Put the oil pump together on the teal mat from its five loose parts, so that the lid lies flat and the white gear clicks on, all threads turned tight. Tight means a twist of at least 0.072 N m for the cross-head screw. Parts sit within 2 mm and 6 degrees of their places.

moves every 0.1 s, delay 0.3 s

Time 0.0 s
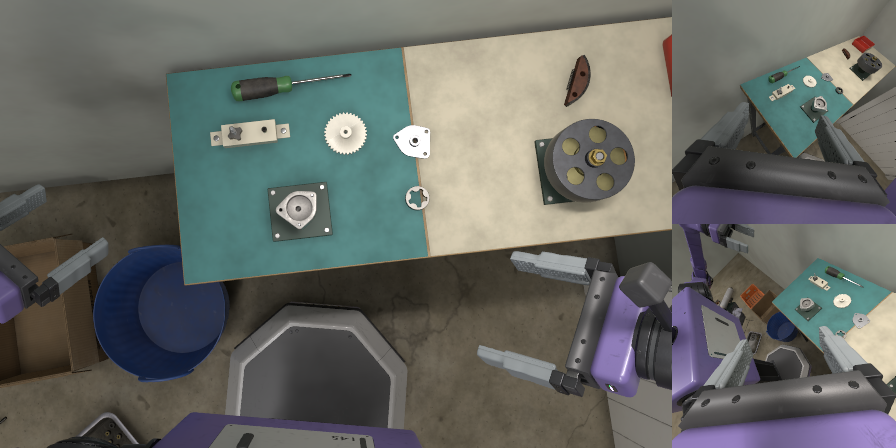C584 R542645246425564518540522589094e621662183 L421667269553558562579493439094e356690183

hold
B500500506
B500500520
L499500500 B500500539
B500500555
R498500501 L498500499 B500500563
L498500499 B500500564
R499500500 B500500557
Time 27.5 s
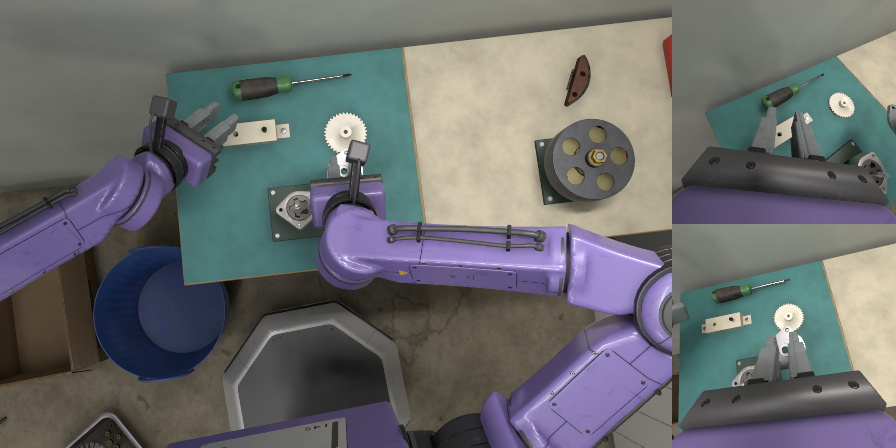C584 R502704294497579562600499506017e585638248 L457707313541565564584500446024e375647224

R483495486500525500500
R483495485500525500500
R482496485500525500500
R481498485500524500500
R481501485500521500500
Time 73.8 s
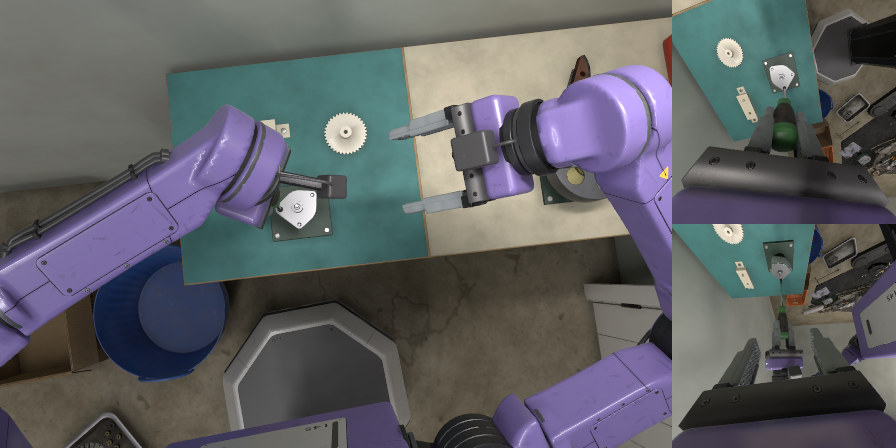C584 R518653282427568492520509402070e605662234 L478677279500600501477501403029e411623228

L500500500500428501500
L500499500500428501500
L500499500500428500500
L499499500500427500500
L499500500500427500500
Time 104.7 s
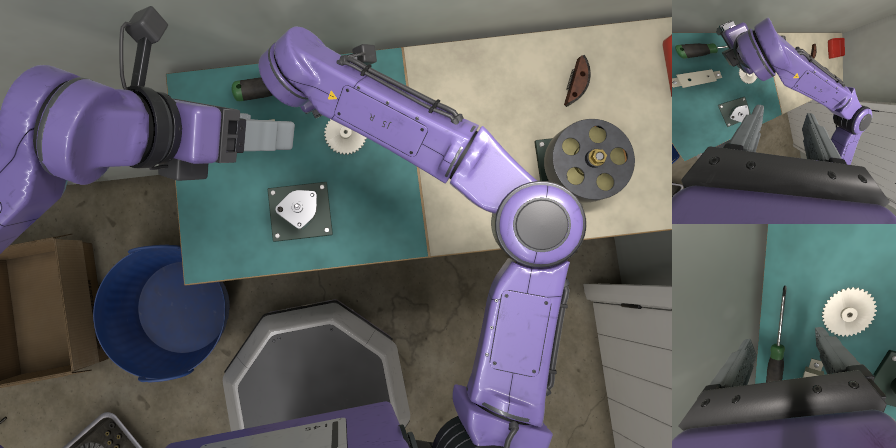C584 R491718331503596528548523415084e556658268 L482649292561577519578445472056e390630225

R530496493510478491500
R525496493509478491500
R520497493509478491500
R515497493509479491500
R510498492509479492500
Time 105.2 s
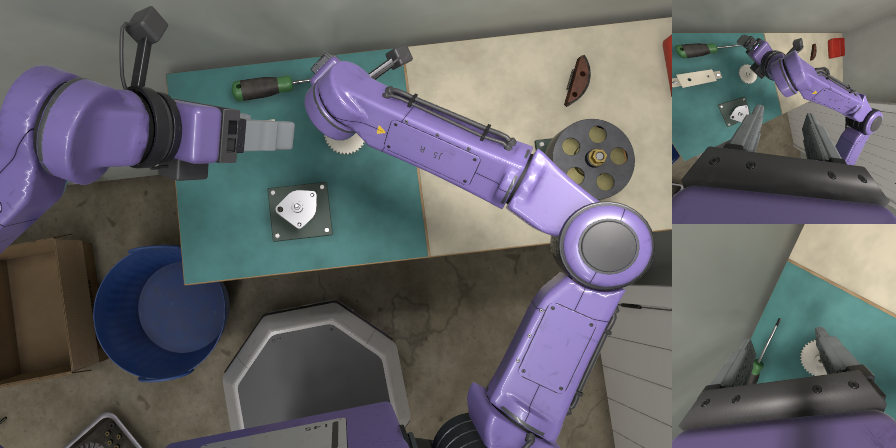C584 R505717329503590543574526438084e573655263 L482649292561577519578445472056e390630225

R505498491510479492500
R500498490510479492500
R495499489510479491500
R491498489510479491500
R489499489509479491500
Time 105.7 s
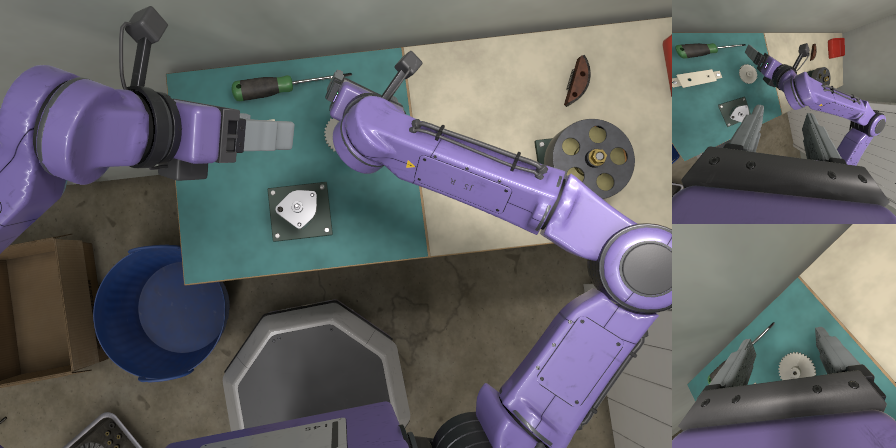C584 R510716325498583555592523468084e583654257 L482649292561577519578445472056e390630225

R487500489509478491500
R487501489509479491500
R487502488510479492500
R489503487510480492500
R491506487509481493500
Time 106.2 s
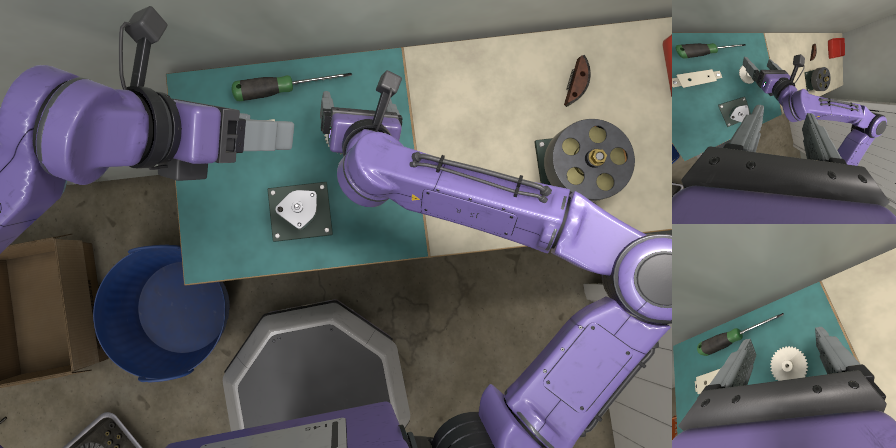C584 R506715321490576564599513500084e587654254 L481649292561577519578445472056e390630225

R495511489506485494500
R498515492504490496500
R500513495
R500509498
hold
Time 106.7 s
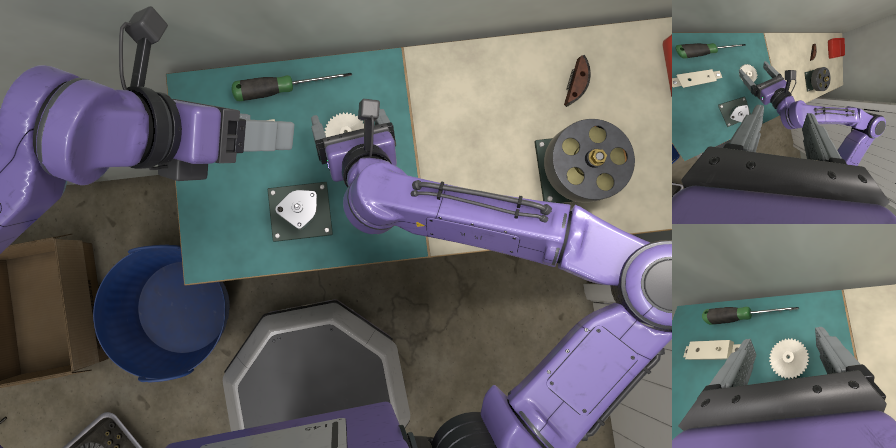C584 R503718316480569570596501527084e590655252 L482649292561577519579445472056e390630225

R500502500
hold
hold
R500507500500500500460
R499513500500500501460
R499518499500500501463
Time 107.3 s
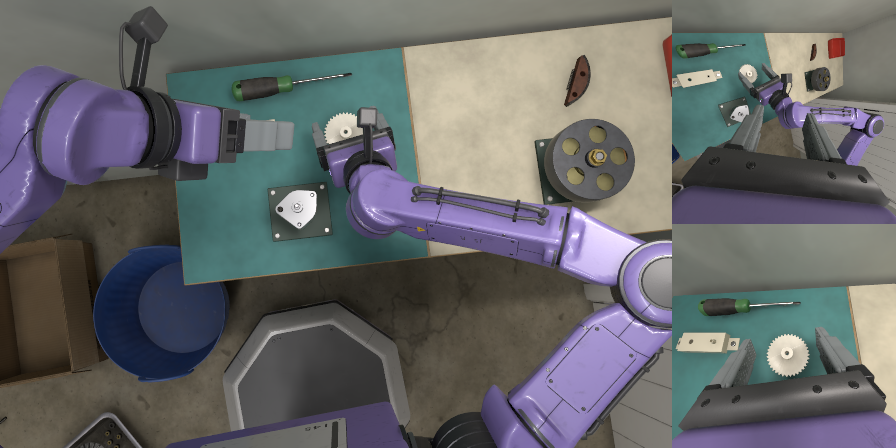C584 R503721315479568570596500529084e590656252 L481649292561577519579445472056e390630225

R499518500
R500514500500500500500
R500508500
hold
hold
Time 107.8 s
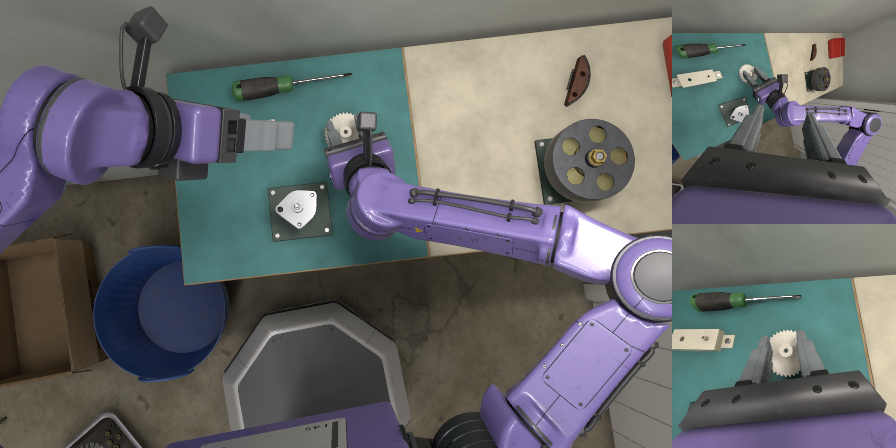C584 R503726315478568570596500529036e589658253 L482649292561577519579445472056e390630225

hold
R500500500500500500464
hold
hold
hold
hold
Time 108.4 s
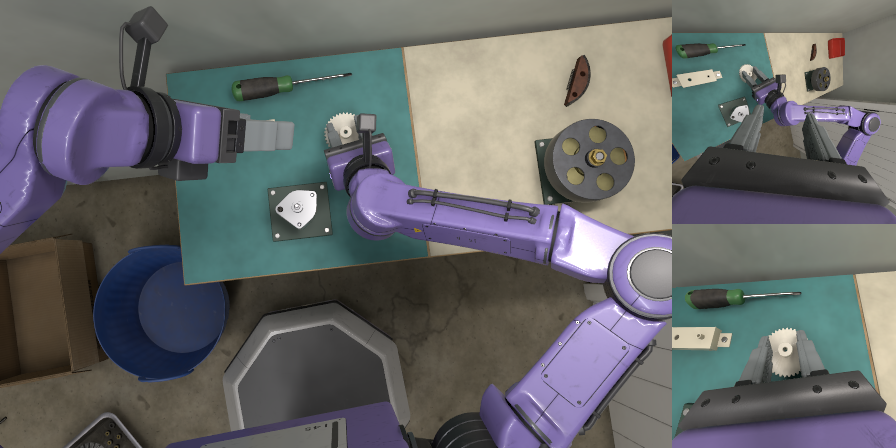C584 R503728315478568570596500529034e589659253 L482649292561577519579445472056e390630225

hold
R500494499
R499487498
R496476492500503500500
R491468485500507500500
R485461474500512500500
R480459465500516500500e473474513
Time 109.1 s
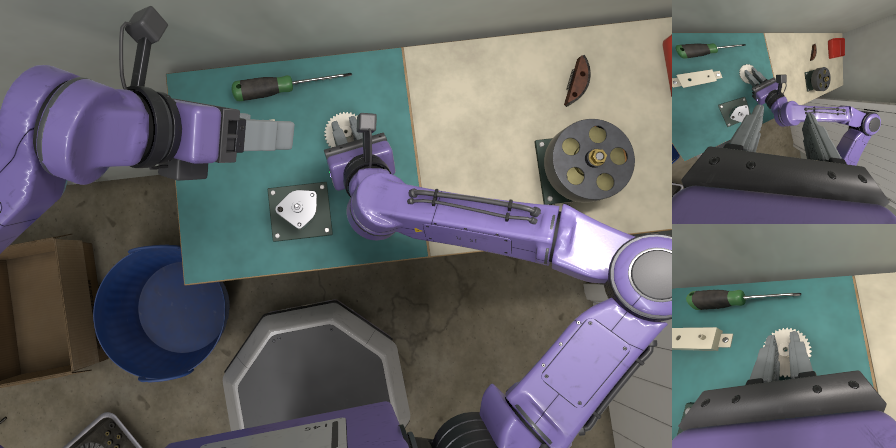C584 R503726315478568570596500529019e589659253 L482649292561577519579445472056e390630225

R477461458500519500500
R475463455500520500500
R474467452500520499500
R474472452500519499500
R475482455500516499500
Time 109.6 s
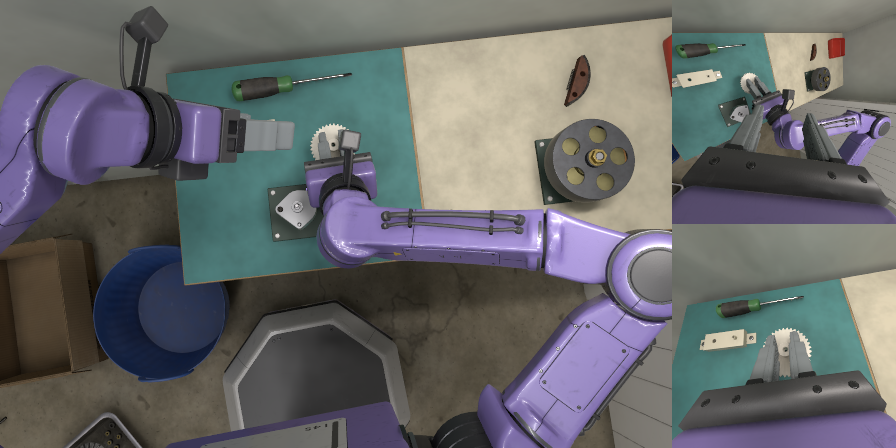C584 R497712305489568572599501514019e583650256 L482649292561577519579445472056e390630225

R479492462500513500500
R486503474
R492509486
R497510495
R499507499
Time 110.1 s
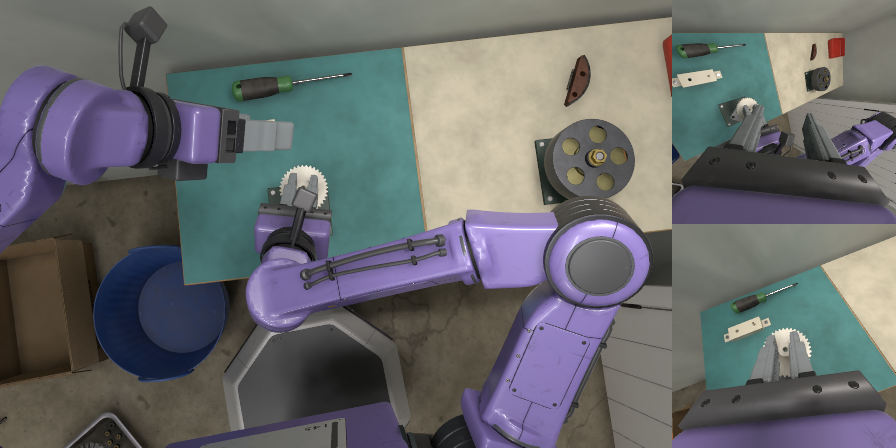C584 R487701286508568573599500489019e561637260 L481649292561577519579445472056e390630226

hold
hold
hold
hold
R500503499499501500500
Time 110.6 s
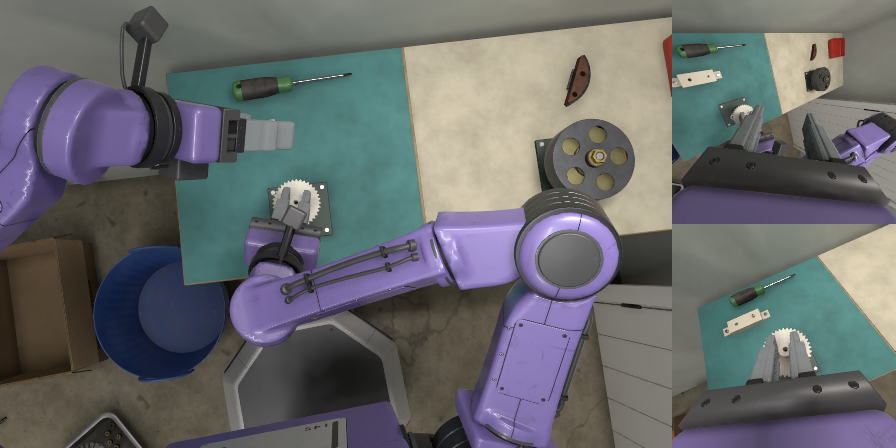C584 R485704282510568573599500486019e556637262 L482649292561577519579445472056e390630225

R499506498
R499508498
R499507499
R500506500
R500505500
hold
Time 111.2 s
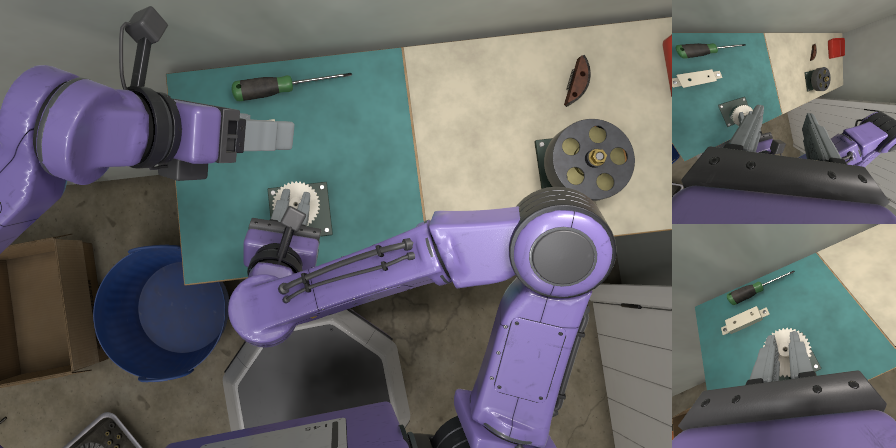C584 R485706282511569572599500485019e555637262 L481649292561577519579445472056e390630225

hold
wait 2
R501503500
R501507500
R500510500
R500511499
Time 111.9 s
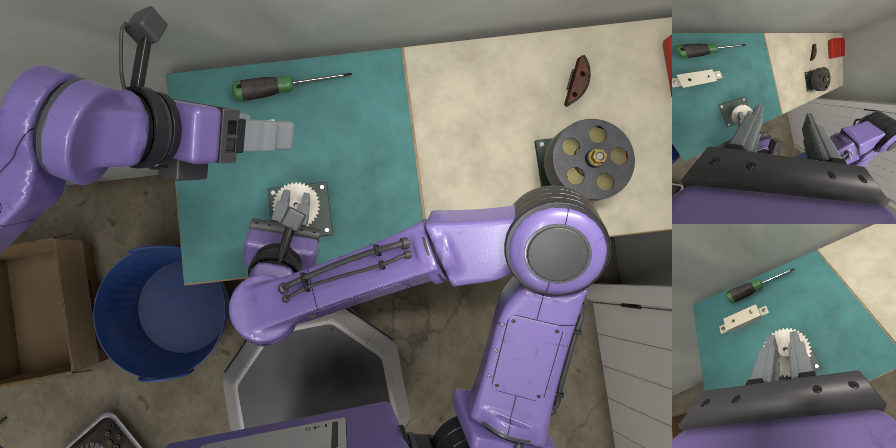C584 R485708282511569572599500485019e554638263 L481649292561577519579445472056e390630225

R500511499
R500514500
R500514500
R500514500
hold
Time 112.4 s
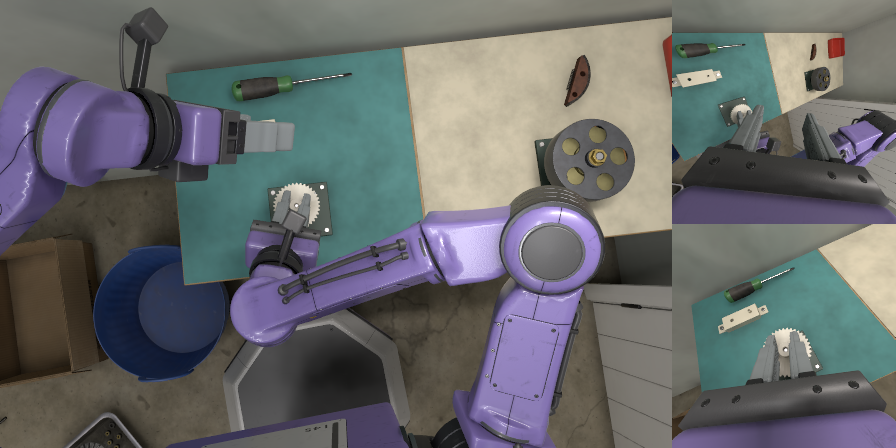C584 R485709282511567573599501485019e553639263 L482648292561577519579445472056e390630226

hold
hold
hold
R500509500
R500506500
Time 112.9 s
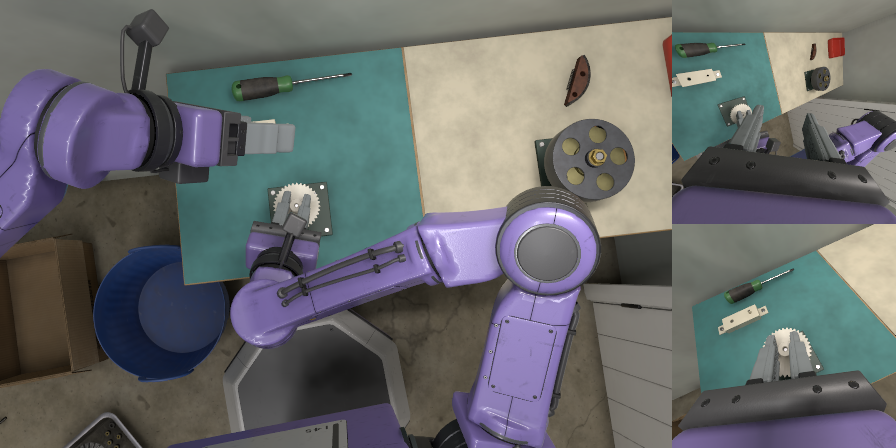C584 R485710282511566574599501484019e552639264 L482649291561577519579445471056e390630226

R500503500
R500501500
R500499500498500500500
hold
hold
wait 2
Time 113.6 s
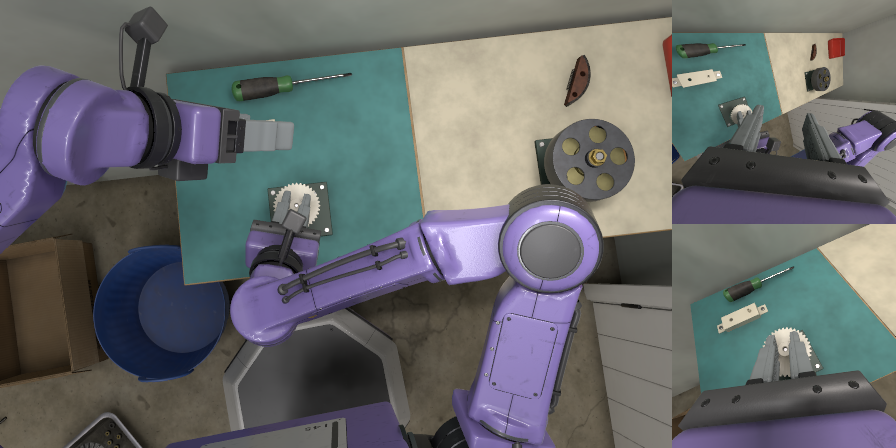C584 R485710282511568572599500485019e553639263 L481649292561577519579445472056e390630225

R500499500500500500513
hold
hold
hold
R500499500
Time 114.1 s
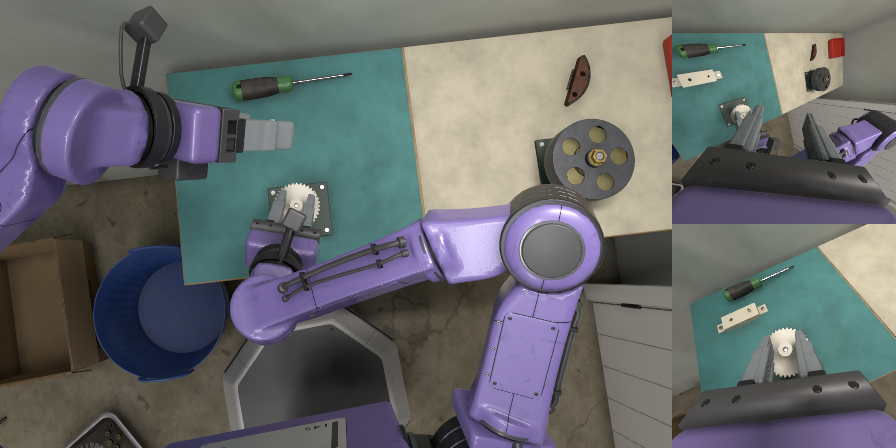C584 R485710282511569572599500484032e553639263 L481649292561577519579445472056e390630225

R500494500
R501487501500500500540
R507481506501500500540
R515478513501501500540
R526480525502502499526
R536483534502504499500
R543488541503504499500
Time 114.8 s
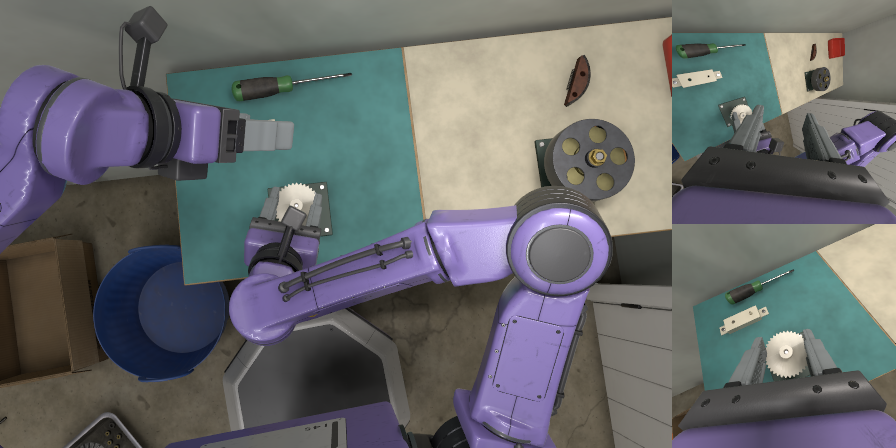C584 R485706283511569572599500484068e555638262 L481649292561577519578445472056e390630225

R545491544503504499500 L500500500
R543493542503504499500
R538494537
R529495528502503500500
R521495520
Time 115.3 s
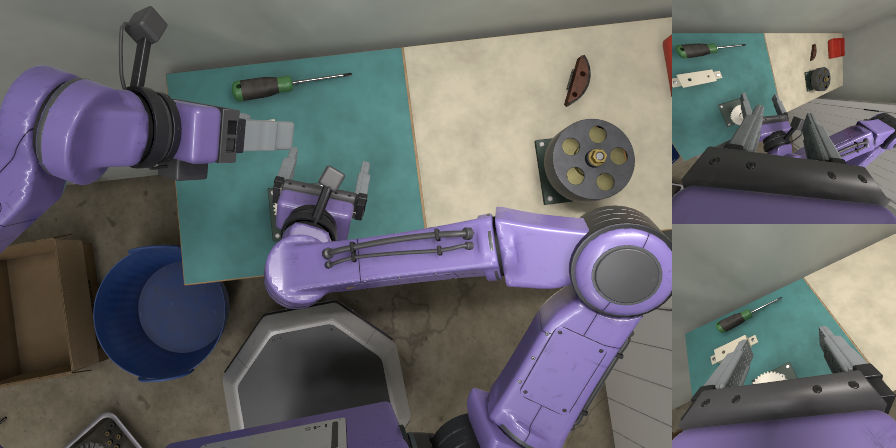C584 R499700296515566573598500480094e571638257 L481649292561577519578445472056e390630225

R511497511501501500500
R505498505
hold
hold
hold
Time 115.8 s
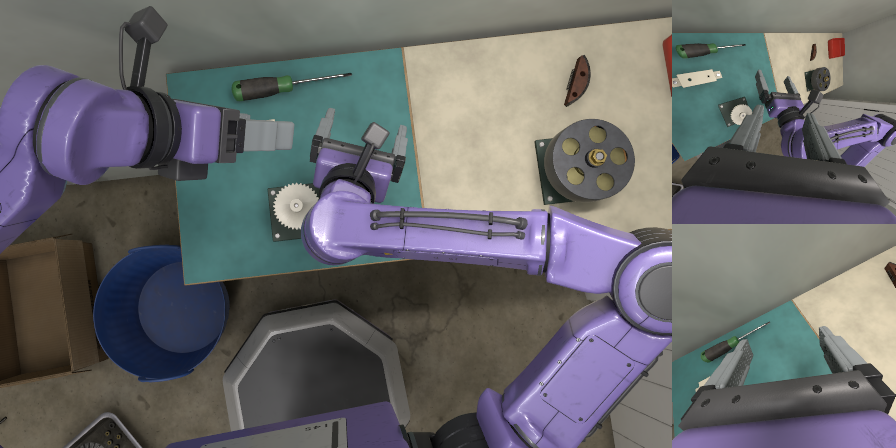C584 R511698308517565574597500477094e581641253 L481649292561577519579445472056e390630225

hold
hold
hold
hold
hold
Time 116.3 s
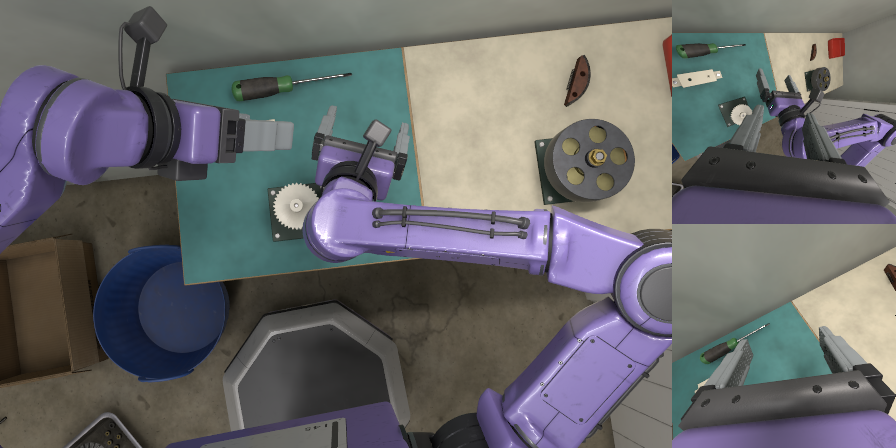C584 R511698308517564574597500477094e581641253 L481649292561577519579445472056e390630225

hold
hold
hold
hold
hold
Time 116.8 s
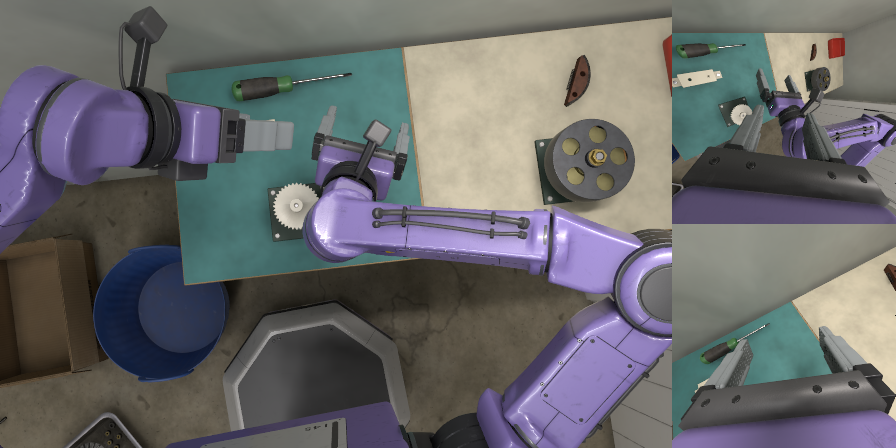C584 R511697308517564574597500477094e581641253 L481649292561577519579445472056e390630225

done
